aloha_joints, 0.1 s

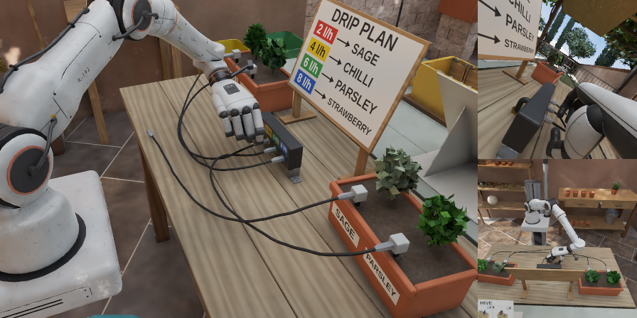R joints -44 62 65 -82 119 107, 596 260 50, 10 -37 -93, 0 -93 37, 13, tips 24 42 154, 25 91 157, 9 61 106, -14 58 93, -30 56 84. Torso joints 518. Base. Camera 210 -583 683, 30 75 -59, 93 -38 0
[-0.772, 1.082, 1.140, -1.436, 2.072, 1.874, 0.09, 0.024, 0.042, 0.154, 0.025, 0.091, 0.157, 0.009, 0.061, 0.106, -0.014, 0.058, 0.093, -0.030, 0.056, 0.084, 0.518, 0.000, 0.000, 0.000]

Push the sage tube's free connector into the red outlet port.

[-0.803, 0.992, 1.222, -1.433, 2.076, 1.872, 0.09, 0.025, 0.043, 0.154, 0.025, 0.091, 0.156, 0.009, 0.062, 0.106, -0.014, 0.057, 0.094, -0.030, 0.056, 0.084, 0.518, 0.000, 0.000, 0.000]
